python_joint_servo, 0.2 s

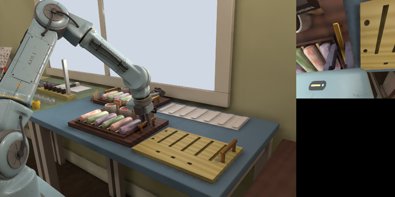R joints -30 38 -49 114 48 44 109, 566 -44 55, 27 2 -96, 5 -100 0, 22. Torso joints 487. Base. Camera -89 -627 415, 72 63 -29, 65 -76 -5
arm.servo_j([-0.519, 0.671, -0.863, 1.984, 0.832, 0.760, 1.904])
arm.gripper.move(0.022)
torso.move(0.487)
base.move(0.000, 0.000, 0.000)

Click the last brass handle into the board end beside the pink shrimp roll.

arm.servo_j([-0.528, 0.657, -0.882, 1.975, 0.796, 0.782, 1.920])
